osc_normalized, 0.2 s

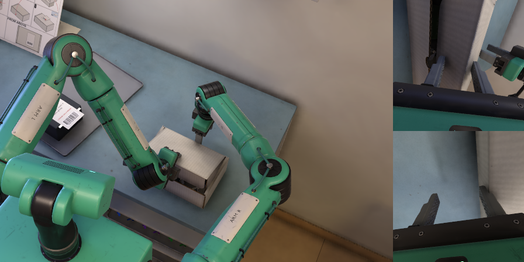R 710 -37 894, 0 2 -100, -100 0 0, 70. L 533 -18 948, 69 -1 -72, 72 -1 69, 46. Base. Camera -258 -373 2356, 54 20 -82, 45 -89 8

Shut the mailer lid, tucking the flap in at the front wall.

[0.001, -0.002, -0.001, 0.000, 0.000, 0.000, -0.28, -0.033, 0.000, -0.045, 0.004, 0.197, -0.002, 0.08, 0.000, 0.000, 0.000]
